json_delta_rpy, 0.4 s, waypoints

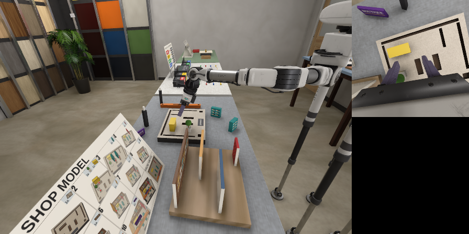R 930 95 125, 37 0 -93, -5 -100 -2, 59. Base. Camera 811 899 549, 16 -86 -49, -99 -16 -5

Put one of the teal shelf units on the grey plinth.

{"arm": {"position": {"x": -130.4, "y": -100.8, "z": 3.0}, "rotation": {"roll": 1.3, "pitch": 2.5, "yaw": -11.6}, "grip": 0.47}, "base": {"forward": 0.0, "left": 0.2, "turn_left": 0.0}}
